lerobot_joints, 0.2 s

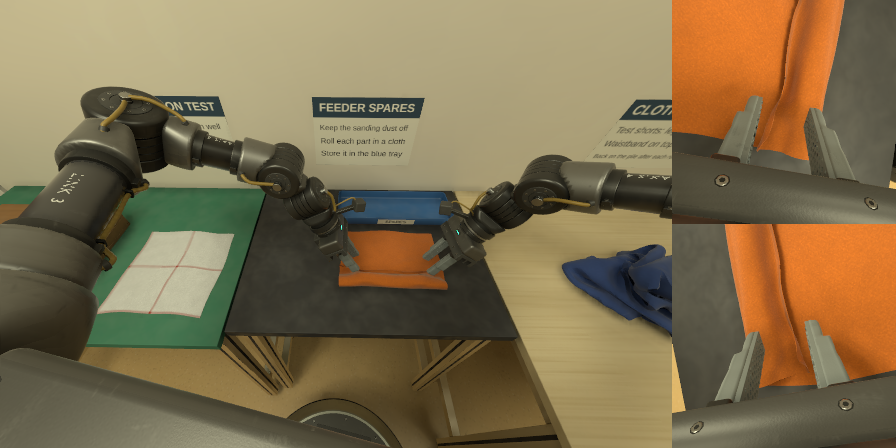R joints 98 32 -119 95 -42 28 62, 513 -142 50, -20 48 -85, 98 16 -13, 37. L joints 95 26 -114 108 -38 5 92, 483 46 51, -3 -52 -85, -98 -16 13, 38. Torso joints 679. Camera 126 17 574, 66 14 -74, 21 -98 0
{"right_j1.pos": 98.0, "right_j2.pos": 31.5, "right_j3.pos": -119.3, "right_j4.pos": 95.1, "right_j5.pos": -41.9, "right_j6.pos": 27.7, "right_j7.pos": 62.0, "right_grip.pos": 34, "left_j1.pos": 95.0, "left_j2.pos": 26.1, "left_j3.pos": -113.6, "left_j4.pos": 107.8, "left_j5.pos": -37.7, "left_j6.pos": 4.8, "left_j7.pos": 92.1, "left_grip.pos": 35, "t1.pos": 678.9}

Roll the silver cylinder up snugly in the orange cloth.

{"right_j1.pos": 96.4, "right_j2.pos": 35.8, "right_j3.pos": -116.0, "right_j4.pos": 104.3, "right_j5.pos": -37.5, "right_j6.pos": 19.8, "right_j7.pos": 64.1, "right_grip.pos": 37, "left_j1.pos": 93.2, "left_j2.pos": 26.1, "left_j3.pos": -111.7, "left_j4.pos": 114.1, "left_j5.pos": -34.7, "left_j6.pos": -5.5, "left_j7.pos": 92.9, "left_grip.pos": 35, "t1.pos": 678.8}
